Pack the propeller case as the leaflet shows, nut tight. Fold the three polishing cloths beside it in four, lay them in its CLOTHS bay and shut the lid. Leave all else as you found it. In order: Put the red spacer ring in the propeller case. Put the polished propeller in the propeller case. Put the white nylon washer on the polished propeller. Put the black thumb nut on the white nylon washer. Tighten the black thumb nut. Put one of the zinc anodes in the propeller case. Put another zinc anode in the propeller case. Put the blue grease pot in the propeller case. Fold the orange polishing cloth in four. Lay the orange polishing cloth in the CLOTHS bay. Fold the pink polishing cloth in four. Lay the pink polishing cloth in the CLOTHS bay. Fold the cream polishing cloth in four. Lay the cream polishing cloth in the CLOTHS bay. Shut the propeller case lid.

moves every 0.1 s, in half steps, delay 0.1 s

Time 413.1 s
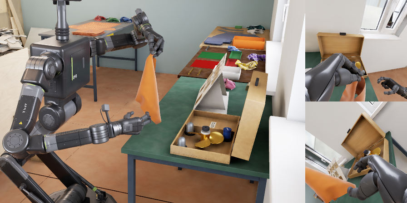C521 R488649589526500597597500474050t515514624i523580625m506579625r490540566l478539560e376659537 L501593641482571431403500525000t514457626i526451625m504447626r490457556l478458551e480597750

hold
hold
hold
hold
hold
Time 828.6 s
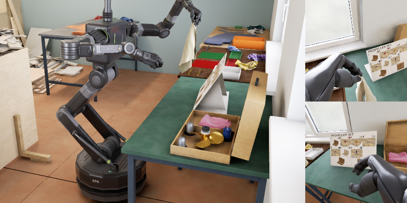C521 R506631731528570566595491469029t515525624i523570626m506569625r490540566l478539560e400598673 L573587840487587452404500526000t514458625i524450626m508450626r490457556l478458551e521609901

B500488501
B499481501
B498474500
B498468501
B498463501
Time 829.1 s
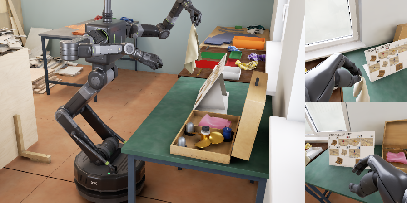C521 R505631725528570565595491469029t515525624i523570626m506569625r490540566l478539560e397598666 L571588835487586451403500526000t514458625i524450626m508450626r490457556l478458551e519609894

B497457502
B497452501
B496447502
B496443502
B496440502
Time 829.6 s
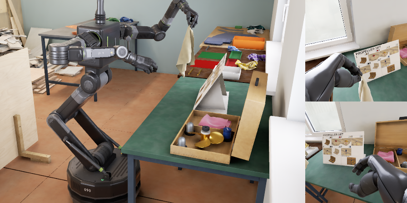C521 R497631704527570565595491470029t515525624i523570626m506569625r490540566l478539560e389598644 L563588814487586451403500526000t514458625i524450626m508450626r490457556l478458551e510609873

B496437502
B495434502
B495431503
B495430502
B495428502
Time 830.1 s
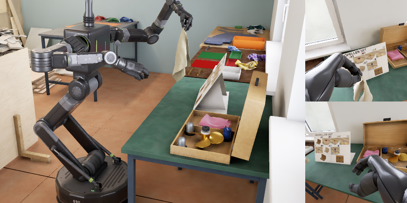C521 R485631673527570566595491470029t515525624i523570626m506569625r490540566l478539560e378598613 L550588784487586451403500525000t514458625i524450626m508450626r490457556l478458551e497609843

B496429502
B496429503
B495429503
B495431503
B496433502
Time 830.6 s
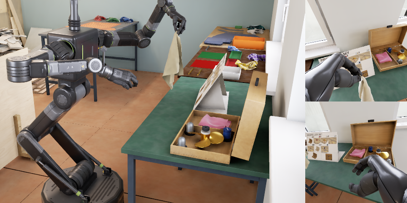C521 R474631642526570566595491471029t515525624i523570626m506569625r490540566l478539560e366598578 L538588753488587451403500524000t514458625i524450626m508450626r490457556l478458551e483609809

B496436502
B496439502
B496443502
B496447502
B496450502
